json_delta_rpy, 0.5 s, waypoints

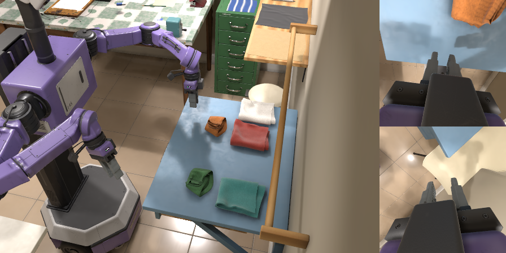R 405 -292 906, 41 -18 -89, 82 -36 45, 34. L 563 177 856, 7 -10 -99, 0 -99 10, 22. Base. Camera 868 -971 1865, -20 69 -70, 97 25 -3

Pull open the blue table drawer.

{"right": {"position": {"x": -1.3, "y": 0.0, "z": -24.9}}, "left": {"position": {"x": -0.4, "y": 0.1, "z": -24.5}, "rotation": {"roll": 0.0, "pitch": -0.1, "yaw": 0.0}}}
